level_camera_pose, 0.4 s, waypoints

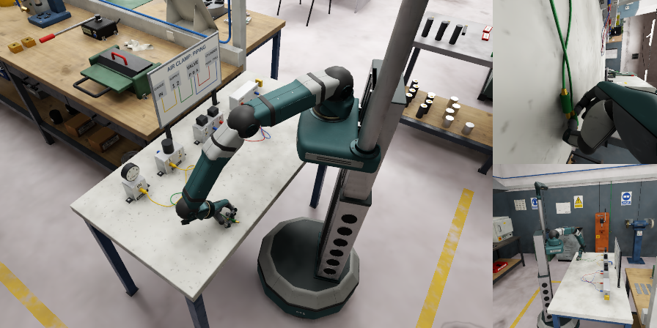R -50 1104 749, 60 76 -23, 32 3 95, 3, tips 18 33 106, 19 57 108, 7 43 72. Base. Camera 1105, 0 72 69, 100 0 0
R488776437560576477532503595003t500500500i500500500m500500500 B500500500

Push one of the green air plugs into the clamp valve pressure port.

R488776437560576477532503595000t500501499i500498499 B500500499
